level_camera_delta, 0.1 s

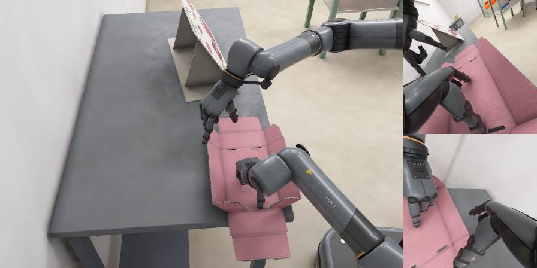R 27 742 729, 2 100 0, -80 1 -60, 70, tips 17 -12 122, 29 105 124, 6 44 75, -13 40 67. L 116 830 589, -1 100 2, 24 2 -97, 69, tips 17 12 122, 29 -103 125, 6 -44 75, -13 -40 67. Base. Camera 845, -2 72 69, 100 3 0

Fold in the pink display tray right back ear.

R480502510501518501501t500500500i500500500m500500499r500500500 L501513499500500500486t500497501i500503501m500500500r500500500 B500500500
